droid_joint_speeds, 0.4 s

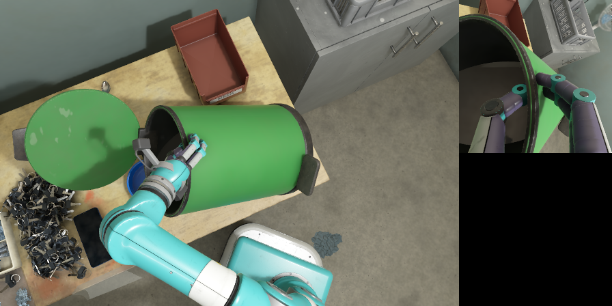R joints -80 18 61 -90 109 85, 313 363 377, 83 -4 -56, 38 -69 61, 0, tips 0 -4 121, 10 6 119, -10 12 123. Torso joints 402. Camera 198 233 1041, 18 8 -98, 37 -93 0

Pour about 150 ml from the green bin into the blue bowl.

[-0.03, 0.04, -0.03, -0.05, 0.05, -0.01, 1.00, 0.000, 0.000, 0.000, 0.000, 0.000, 0.000, 0.000, 0.000, 0.000, 0.000]
